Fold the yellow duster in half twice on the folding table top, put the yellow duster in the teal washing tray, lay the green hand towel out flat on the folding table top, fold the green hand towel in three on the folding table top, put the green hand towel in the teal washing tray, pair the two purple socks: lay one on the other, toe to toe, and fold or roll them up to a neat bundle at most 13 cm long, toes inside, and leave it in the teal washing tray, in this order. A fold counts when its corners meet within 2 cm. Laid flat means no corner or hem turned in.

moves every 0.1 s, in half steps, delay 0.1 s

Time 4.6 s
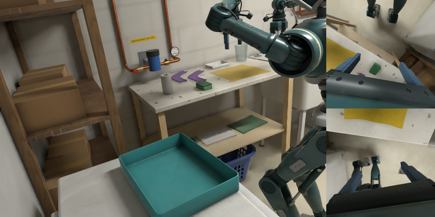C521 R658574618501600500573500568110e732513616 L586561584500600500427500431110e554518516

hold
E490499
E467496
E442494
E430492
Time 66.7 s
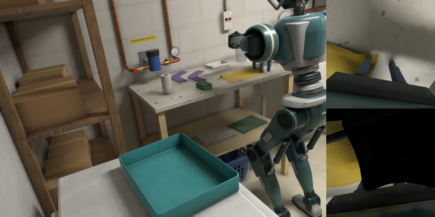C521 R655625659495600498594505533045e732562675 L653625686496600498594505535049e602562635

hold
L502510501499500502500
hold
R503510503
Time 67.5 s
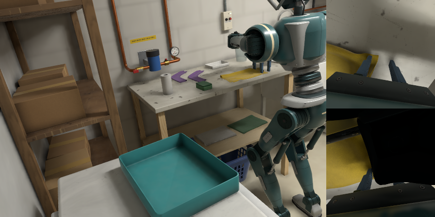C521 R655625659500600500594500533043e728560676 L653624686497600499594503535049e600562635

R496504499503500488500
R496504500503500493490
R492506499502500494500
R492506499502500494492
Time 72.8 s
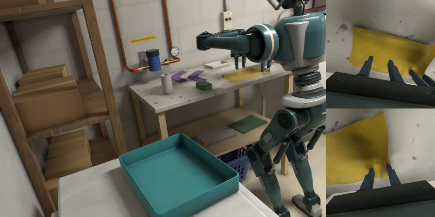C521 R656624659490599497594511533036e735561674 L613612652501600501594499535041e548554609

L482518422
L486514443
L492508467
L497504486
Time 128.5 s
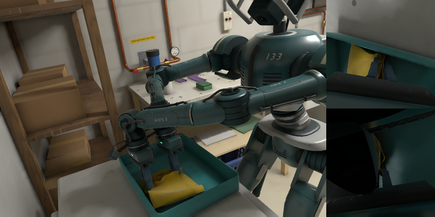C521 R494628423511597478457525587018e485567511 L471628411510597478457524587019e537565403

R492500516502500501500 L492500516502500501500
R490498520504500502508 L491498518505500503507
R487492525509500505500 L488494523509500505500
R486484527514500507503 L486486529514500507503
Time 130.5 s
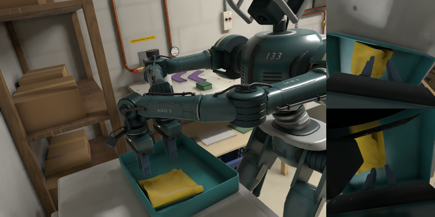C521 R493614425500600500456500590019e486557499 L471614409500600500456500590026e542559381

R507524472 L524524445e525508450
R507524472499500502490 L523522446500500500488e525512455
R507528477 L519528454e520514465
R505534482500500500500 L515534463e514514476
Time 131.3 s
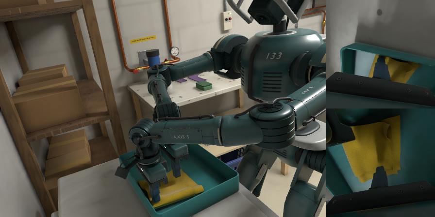C521 R495627417500600500456500590000e488564491 L477627393500600500456500590000e549565369

R500520500e501502494 L500520500
R500512500e500496496 L499514502
R498506499e500500500
Re501506498
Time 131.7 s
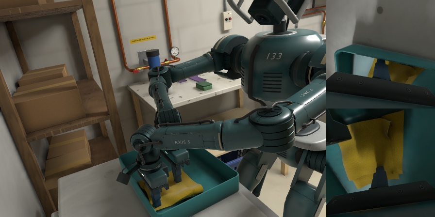C521 R495631417500600500456500590000e488564491 L477630393500600500456500590000e549566370

hold
hold
hold
R501504503
R501504507
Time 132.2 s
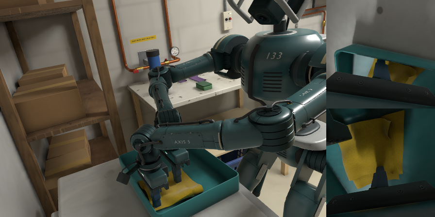C521 R495631417500600500456500590000e488564491 L477630393500600499456500590000e549566370

R502506510 L502512501
R503506515
R504504518
R503504515
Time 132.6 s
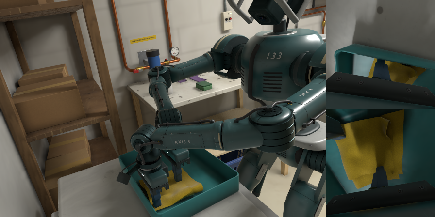C521 R496631418500600500456500590000e488564493 L477630393500600500456500590000e549566370

R503504513
R502504510
R501504507
hold
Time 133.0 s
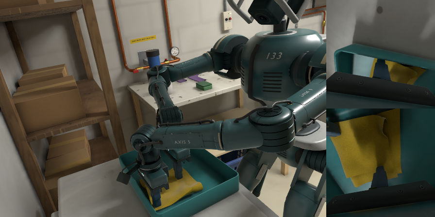C521 R496631421500600499456500590000e487564495 L477630393500600500456500590000e549566370

hold
R502506505
R504506509
R505504512
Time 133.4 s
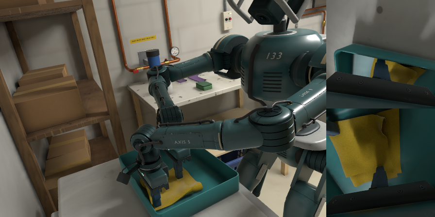C521 R497631422499600499456500590000e487564496 L477630393500600500456500590000e549566370

R506504514503500499500
R506506514
R505506512
hold
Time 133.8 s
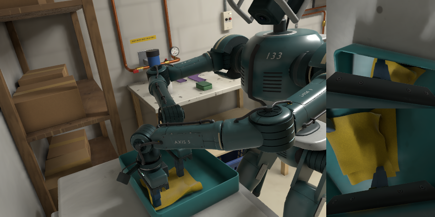C521 R498631424499600500456500590000e486564498 L477630393500600500456500590000e549566370

hold
hold
L500506500500500500510
L499496502500500500520
R501504503 L495484509
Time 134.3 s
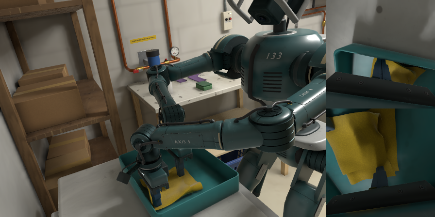C521 R498631424499600500456500590000e486564498 L478630393500600500456500590005e549566370

L493472519500500500523
L487472534
L484482546500500500516
L483492552
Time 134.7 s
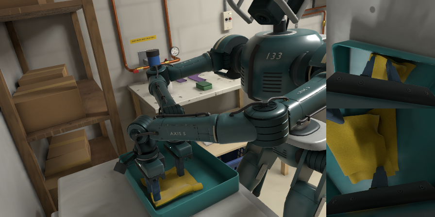C521 R498631424500600500456500590000e486564498 L475624399500600500456500590037e547564372

L482500549500500500505
L486510536
L492522521
L496528507
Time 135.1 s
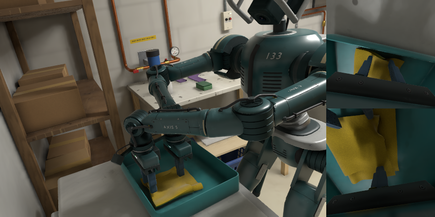C521 R498631424500600500456500590000e486564498 L472626408500600500455500590046e542565381

L499528502
L500524500e498506504
L500518500e499502502
L500510500
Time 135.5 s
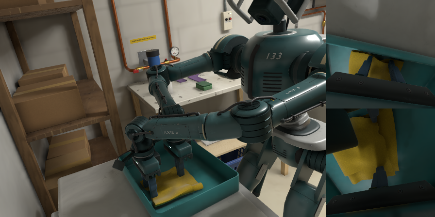C521 R498631424500600500456500590000e486564498 L472630409500600500456500590046e542567382

hold
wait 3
R503504504
R506504505
R507504508
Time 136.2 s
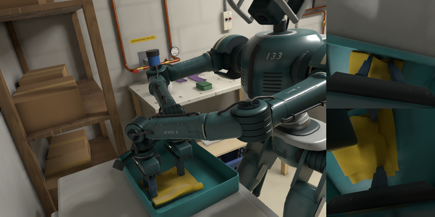C521 R498631425499600500456500590000e486564498 L472630409500600500456500590046e542567382

R510506512
R508506511
R507504508
hold
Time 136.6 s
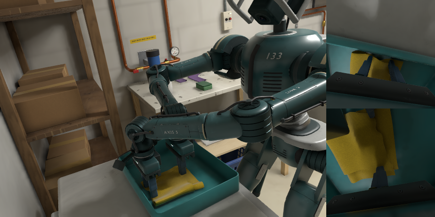C521 R500631426499600500456500590000e486564499 L472630409500600500456500590046e542567382

hold
hold
R501498503 L501504498
R502490501500500500513 L501494498500500500497
R499470497500500500500 L503474495
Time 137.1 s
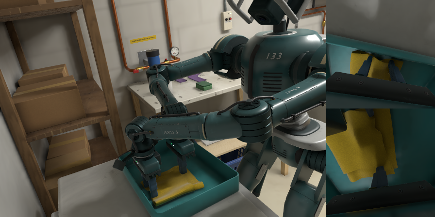C521 R500630427500600500456500590000e486564500 L472630409500600500456500590046e542566382

R499450493500500500535e499468493 L508450493
R501436489 L511430492
R502432487501500498527 L513426488
R501446489 L511440492
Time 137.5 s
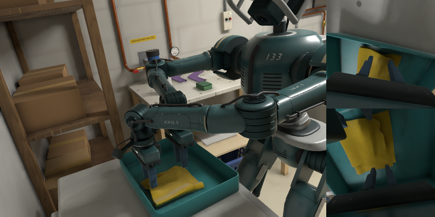C521 R500617425500600500456500590036e486557498 L474616407499600500456500590043e544560377

R500466496 L507462495e503474490
R501484498 L503482499
hold
R500502500
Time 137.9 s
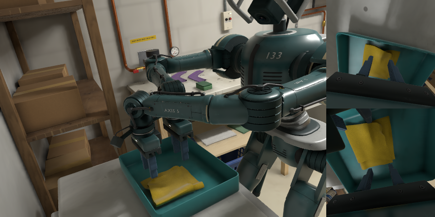C521 R500612424500600500456500590045e486554498 L475611406500600500456500590043e545556376

hold
R500502500500500500504 L501502498500500500506
R500510491 L502510496
R500518482500500500514 L502520492500500500509
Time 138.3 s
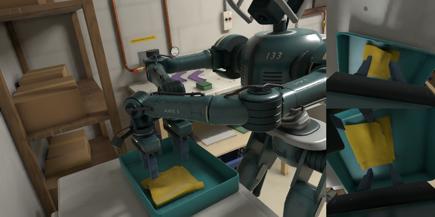C521 R500613423500600500456500590049e486555497 L475612406500600500456500590049e545557375

R501528471 L505532487
R502536465499500502510 L506540483500500500510
R501540462 L506544483
R502538465500500500503 L506542483498500499503
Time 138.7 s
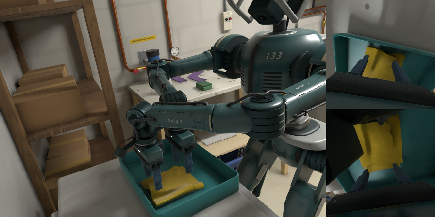C521 R501620416500600500456500590067e488559490 L477620402500600500456500590068e546561373

R499536475 L505538487
R501534485 L501532494
R500530496 L500528500
R496526503 L500522504
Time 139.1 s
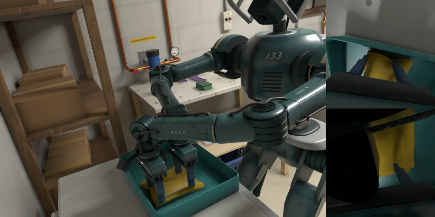C521 R501627412500600501456499590070e490562486 L477627401500600499456501590070e547564373

R495516506 L496514507
R494514512 L495512511
R495514513 L494510512
R495506513 L495508511
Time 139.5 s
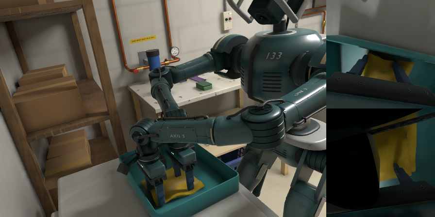C521 R500630414500600500456500590070e489564487 L476630402500600499456501590070e546566374

R497508510 L496508507
R496510507502500501503 L498508504500500500503
R497510505 L498508504
R497510505502500501503 L496506503502500501504
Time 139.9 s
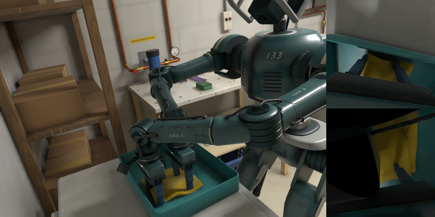C521 R499630415499600499456501590073e489565489 L476630404500600499456501590073e545567376

R497510505 L496506503
R497508505503500499505 L498506504501500498504
R496508507 L497504505
R496510507
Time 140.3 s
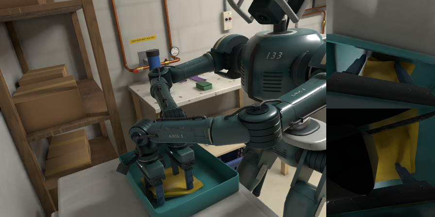C521 R499630416500600499456501590081e488565491 L475631405500600500456500590080e545567377

L498504504
R497508505
hold
L499504502498500499503
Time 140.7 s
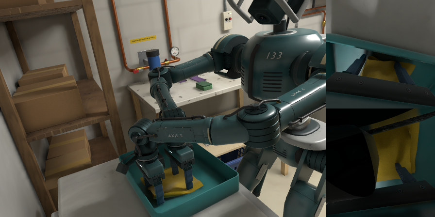C521 R498630416500600498456501590081e488565491 L475631405500600501456500590080e544567377

hold
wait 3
R498504504 L498502499
R500498504 L501496498
R502486505e498482499 L502482496
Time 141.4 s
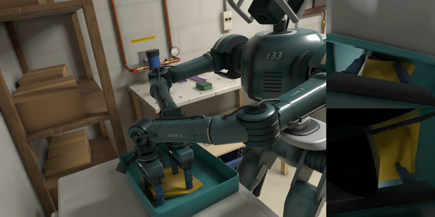C521 R498630416500600499456501590081e488565491 L475630405500600500456500590083e544567378

R504470504 L503464495500500500497e504476488
R508452506 L505448494e505468485
R512440508 L508440488e510464480
R513440509 L509440487
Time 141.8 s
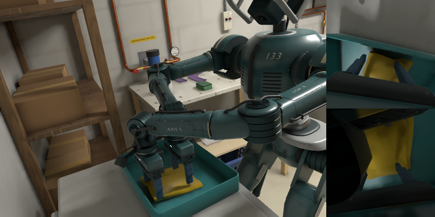C521 R500622418500600500456500590081e488558492 L476622404500600500456500590080e545561374

R513446509 L508442488
R510460507 L506456492
R505474503 L503474495
R502488501 L501488498
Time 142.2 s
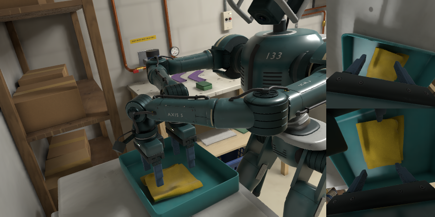C521 R502612419499600500456500590081e487554493 L478611402500600500456500590080e546557372

hold
hold
hold
R499508506500500500491 L496506507500500500492
R498514513500500500476 L492512516499500502476
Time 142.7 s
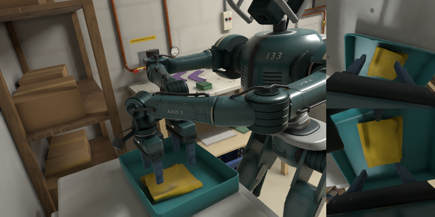C521 R502611419500600500456500590081e487554494 L478610402501600500456500590079e546556372

R497520519 L486520522
R498524521500500500473 L484524528500498500475
R497526523 L484524532
R497526523500500500475 L484524532500500500477
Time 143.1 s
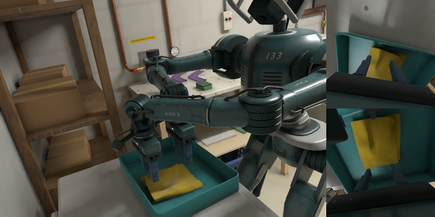C521 R502615423500600500456500590050e486556497 L475613406500600500455500589048e544558376

R497526523 L482524531
R496526525500500500477 L482524531499500502478
R496526525 L484524532
R498526521500498500484 L485526530500500500484
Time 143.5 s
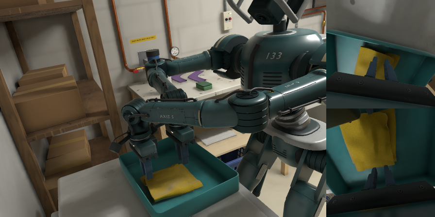C521 R501621429500600500456500590016e485559502 L471619413500600500455500589016e541561384

R499526520 L486526527
R499528515 L490524520
R498532508 L495526511
R498532504 L498526504
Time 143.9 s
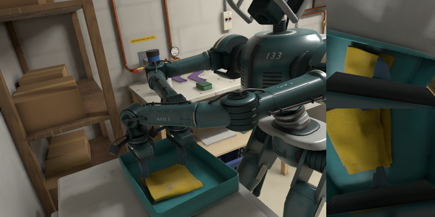C521 R501628433500600500455500589000e485563506 L468625419500600500455500589000e538565393

R500520500 L504520502
R500510500 L509516505
R500506500 L511512505
L509512505e504498488
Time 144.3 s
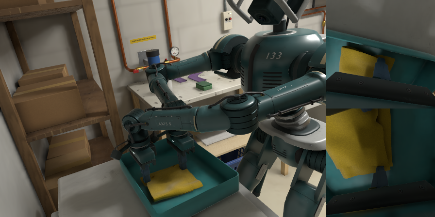C521 R501631433500600500455500589000e485564506 L470629420500600500455500589000e539567392

Re500496496 L507510504
L505510503
hold
hold
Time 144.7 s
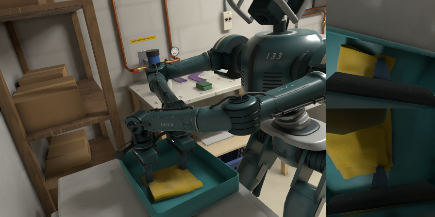C521 R501631433499600500455500589000e485563506 L471630421499600500455500589000e539566391

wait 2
R500500500 L502506501
R500494500501500498510 L503498499500500500510
R500480496501502498508 L506482492500500500508
R500464491500502500519 L511466483500500500522
R502450487 L515450470
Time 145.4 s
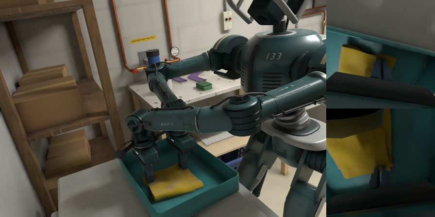C521 R501628433500600500456500590006e485562506 L471628420499600500455500589006e540564387

R504444484500498500530 L518440460501500498532
R503442481 L521440455
R503446481500500500518 L519444458500500500519
R503460486 L516458468
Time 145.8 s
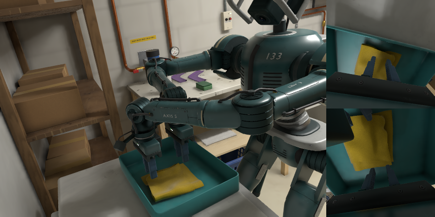C521 R501616429500600500455500589040e485556502 L476615411500600500455500589038e544558377

R502474492 L511472479
hold
L501498498
R500500500
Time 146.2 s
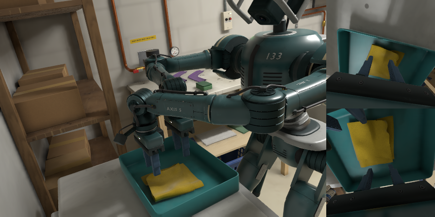C521 R501611427500600500455500590045e486554501 L477610407499600500455500589044e545557374

hold
R500502500500500500494 L500502500500500500495
R496508503 L496508507
R494514508500500500483 L493514514500500500487
R489522512e498502513 L489524521
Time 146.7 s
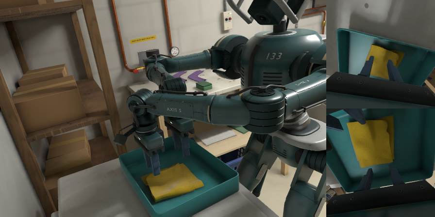C521 R501611428500600500455500589045e485555501 L477610408499600500455500589039e545557374

R484528514500500500473 L486530527500500500486
R483530516 L485534530e483512534
R482532518500500500483 L482534531500500500489e483512538
R485532517 L485534530e486516536
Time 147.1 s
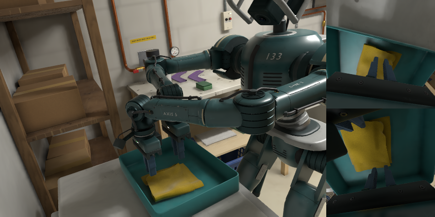C521 R498617431500600500455500589016e485556505 L474617413500600500455500589016e542560380

R486532515500500500493 L486534529500502500493e489516535
R487530512 L488532523
R490530511 L492532516
R496530504 L496530507
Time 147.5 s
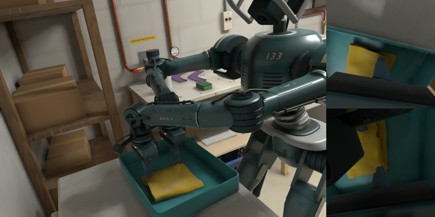C521 R495624434500600500455500589000e485560508 L471624420500600500456500590000e540563388

R499530502 L499530502
R500524500 L499524502
R500516500 L500516500
R503508499 L501510498
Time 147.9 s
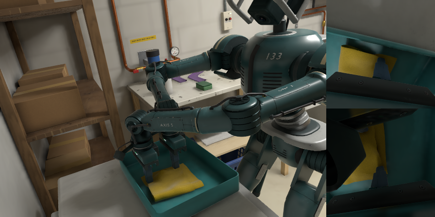C521 R494631435500600500455500589000e485563509 L471630421500600500456500590000e539567391

R505506503
R509506505
R512506506
R514506507
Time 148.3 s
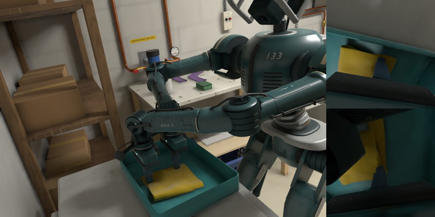C521 R495631435500600500455500589000e485563509 L471630421500600500456500590000e539567391

R514506507
R512506506
R509506505
hold
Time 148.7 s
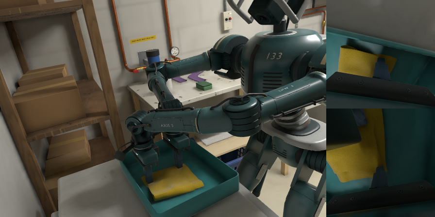C521 R498631436499600499455500589000e485564510 L471630421500600500456500590000e539567391

R504506504
hold
hold
R504500502
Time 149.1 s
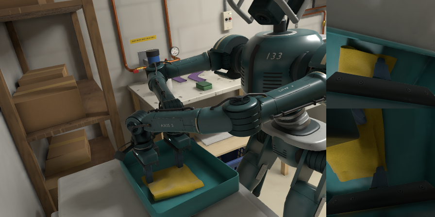C521 R498631436499600499455500589000e485564510 L471630421500600500456500590000e539567391

R504494502 L499508497
R502484501 L499502497
R499472497501500498510 L502492496500500500510
R502464492 L506476488
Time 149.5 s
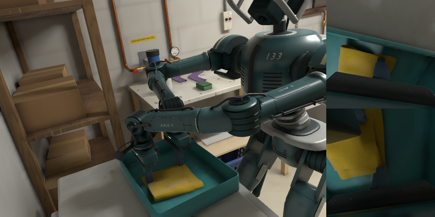C521 R498628436500600500455500589000e485563510 L471630421500600500456500590000e539567391

R505458485500500500523 L511458479500498500524
R509456478 L515448470
R509456473500500500520 L519442463500500500523
R510458471e502474474 L521444459e517462453
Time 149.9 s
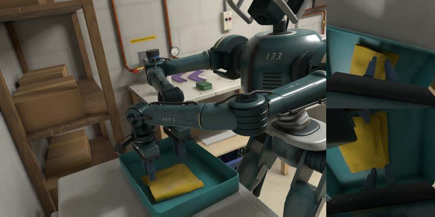C521 R500618432500600500455500589033e485558506 L474619414500600500455500589033e542561381

R509460473500500500511 L520448461501500498511e518466460
R507472481 L514462471
R504484488 L509476482
R503492495 L504488493
